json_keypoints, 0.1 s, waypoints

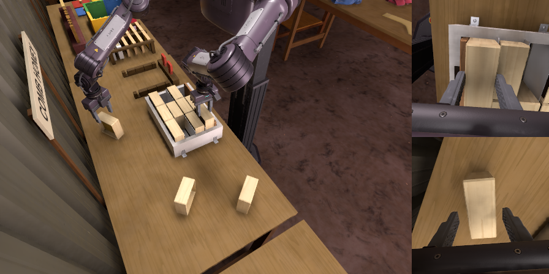R 621 -170 128, 0 0 -100, -90 -44 0, 65. L 247 83 148, 0 0 -100, 99 -11 0, 45. Base. Camera 683 703 908, -37 -51 -78, -82 58 1
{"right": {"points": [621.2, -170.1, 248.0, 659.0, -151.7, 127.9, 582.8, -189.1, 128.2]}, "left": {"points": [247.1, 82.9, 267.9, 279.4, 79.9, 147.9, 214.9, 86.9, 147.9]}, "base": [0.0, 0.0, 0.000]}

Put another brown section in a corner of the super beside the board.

{"right": {"points": [620.8, -171.4, 232.4, 658.8, -152.8, 112.4, 582.6, -190.2, 112.5]}, "left": {"points": [246.9, 82.5, 251.2, 274.8, 80.1, 131.3, 219.6, 86.1, 131.2]}, "base": [-0.6, -0.2, 0.000]}
